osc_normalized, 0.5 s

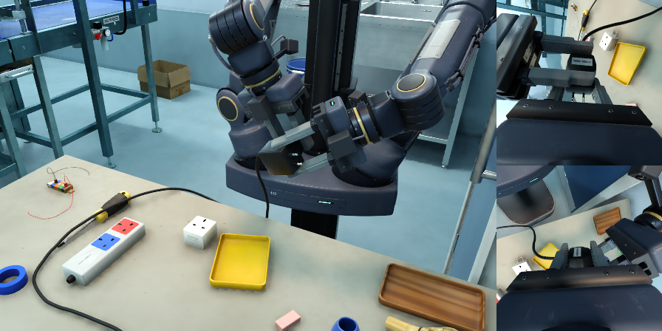R 428 20 248, -10 45 -89, 39 84 38, 42. L 476 14 243, 20 -86 -47, -11 46 -88, 50. Camera 1098 143 591, -83 -26 -50, -30 95 0

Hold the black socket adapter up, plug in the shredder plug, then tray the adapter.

[-0.072, 0.022, 0.028, 0.031, 0.057, 0.014, 0.41, 0.069, -0.021, -0.015, 0.008, -0.036, 0.076, 0.28]
